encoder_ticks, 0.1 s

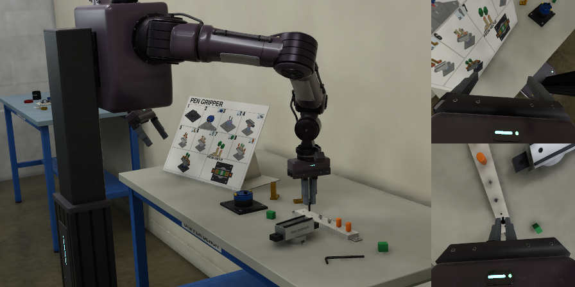R joints 81 42 -114 89 -60 -6 59, 471 -227 57, 0 0 -100, -98 20 0, 9. L joints -24 126 -59 122 29 19 -117, 277 392 156, 37 -45 -82, -77 -64 0, 110. Torso joints 830. Base. Camera -551 -1636 621, 45 86 -22, 88 -47 -5
2970,2527,753,3064,1370,1975,2715,9,1779,3485,1373,3440,2379,2261,714,110,830,0,0,2048

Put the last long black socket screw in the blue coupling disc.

2990,2515,781,3129,1318,1961,2787,0,1779,3485,1373,3440,2379,2261,714,110,830,0,0,2048
